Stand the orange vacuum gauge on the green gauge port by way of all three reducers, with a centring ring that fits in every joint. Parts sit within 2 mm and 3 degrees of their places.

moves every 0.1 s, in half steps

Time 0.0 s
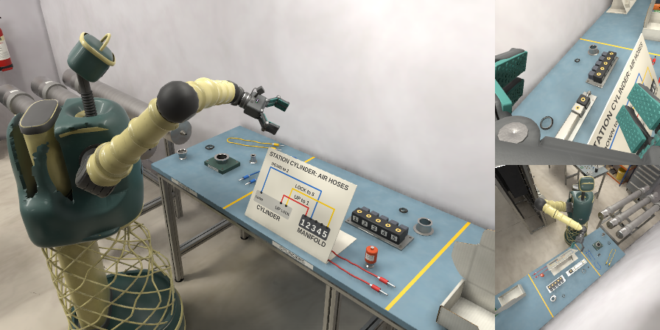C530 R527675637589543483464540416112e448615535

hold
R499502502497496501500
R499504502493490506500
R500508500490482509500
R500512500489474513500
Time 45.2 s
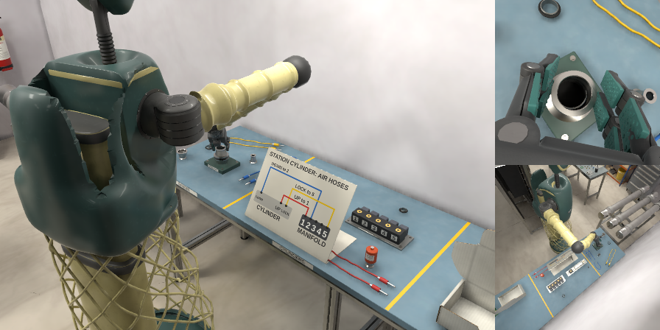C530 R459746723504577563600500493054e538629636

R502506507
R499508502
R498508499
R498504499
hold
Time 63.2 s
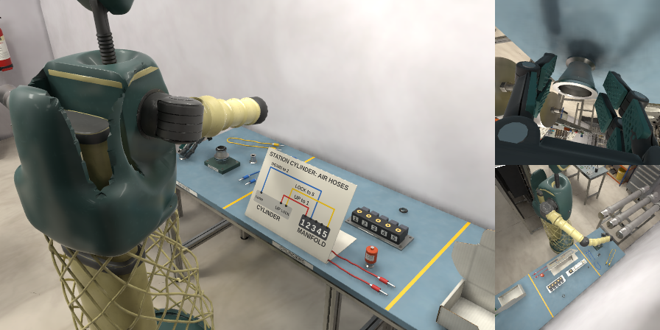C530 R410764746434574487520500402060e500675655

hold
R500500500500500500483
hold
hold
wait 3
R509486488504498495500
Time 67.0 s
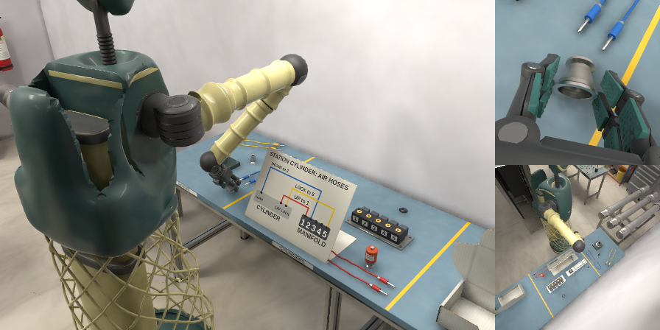C530 R472763661529580553588500452053e536629639

R498502499500498500500
R500498500
hold
R499500502500500500517
hold
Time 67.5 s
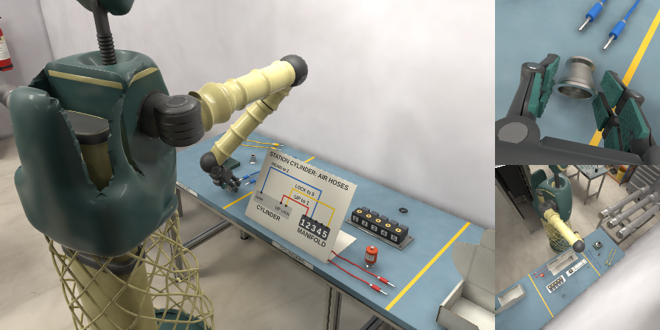C530 R472764661529580553588500453054e536629639

hold
hold
hold
hold
R500492500495500502500
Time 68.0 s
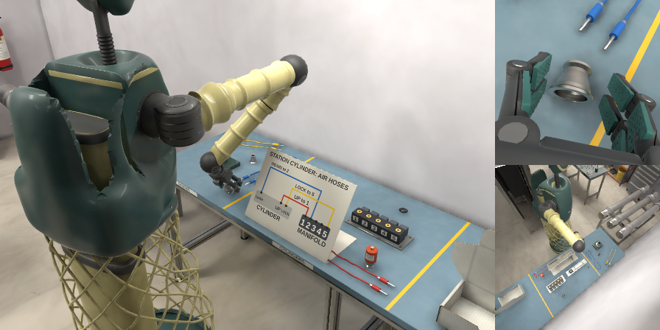C530 R472764661529580553588500453070e536629639

R501486503487500506500
R504486506477500511500
R504492508471500515500e501430492
R504494508468500518500e493426495
R504494506465500519500
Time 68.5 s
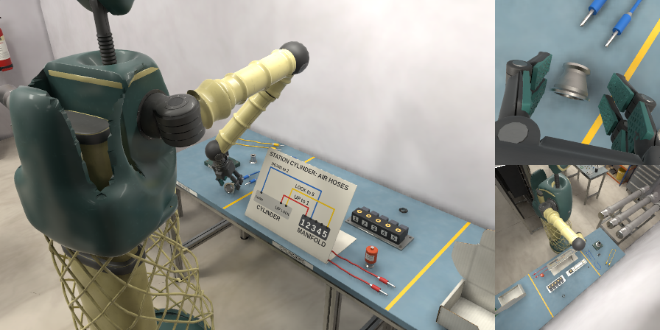C530 R473761663520591536588499453070e536615637

R504494508463500518500
R504494508463500518500
R504494508468502518500
R504494508470502517500
R504496506471500515500e437450532
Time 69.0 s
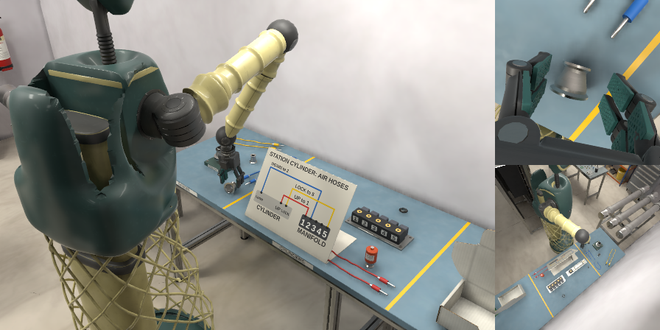C530 R474760664504600506588500453070e524597642

R504496508474500514500e479484509
R504498508476500512500e538524478
R506502507473500516500e584562452
R504502506468500518500e587582449
R504502506465500519500
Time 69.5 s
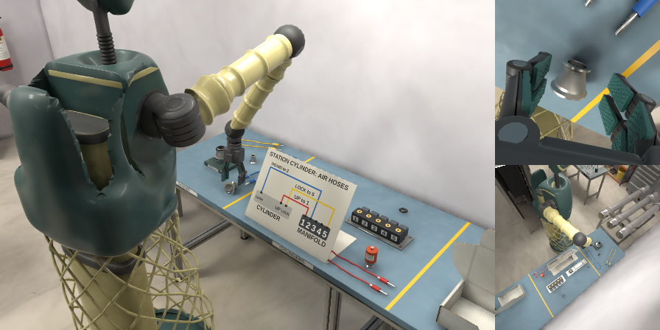C530 R475760666491598481588499453070e534604636

R502502507465500519500
R502502507465500519500
R502504507466500517500
R506506507468500518500
R504504506468500518500
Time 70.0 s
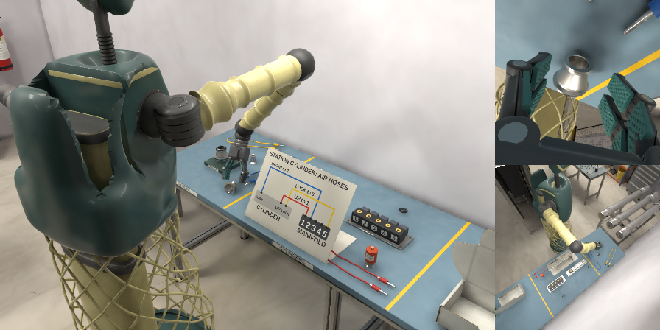C530 R476760669475584452588500453070e542624633

R504504506466500517500
R501504509468500516500
R502504507474500512500
R500504504482500508500
R500502500490500505500
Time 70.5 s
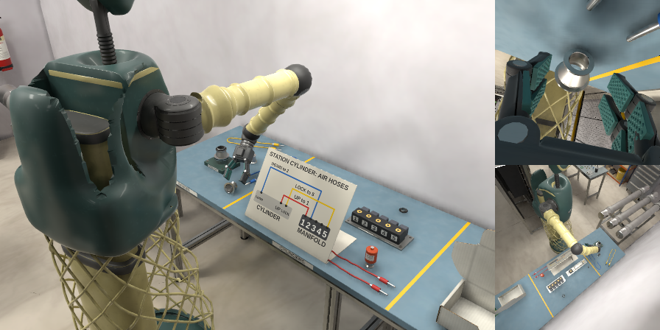C530 R477761670464565433588500453070e539638635

hold
hold
hold
R493508495501500498488
R489516489501502498481
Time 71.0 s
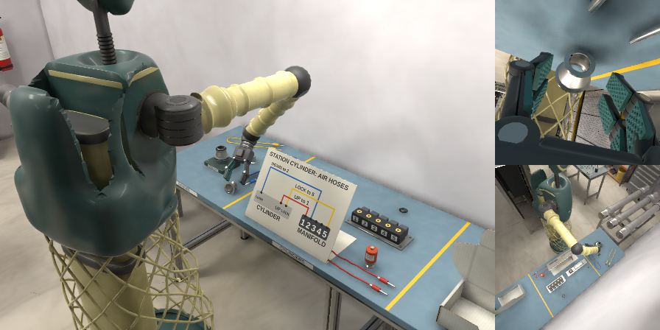C530 R476762670464564432588500453059e539639636

R489518489
R492514493500502500493
R494512498
R498512499
hold
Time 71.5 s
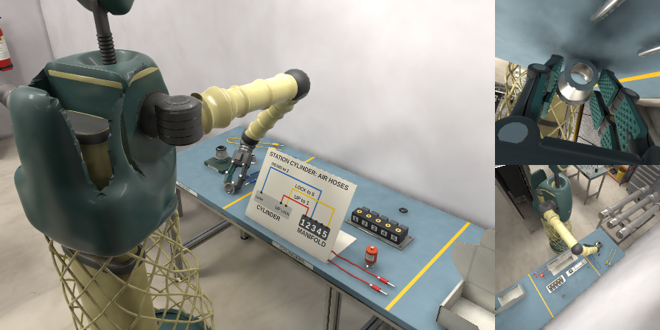C530 R474766668463564433588500452045e538642636

hold
R500500500500500500482
hold
hold
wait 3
R499480504504498500500
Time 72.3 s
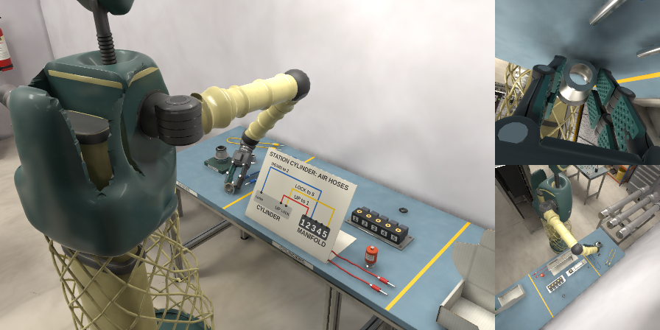C530 R474766668463564433588500452039e538642636

R497462507510498497500
R494458515520496492500
R492468521529494491500
R491472529535494492500
R493474530536494490500
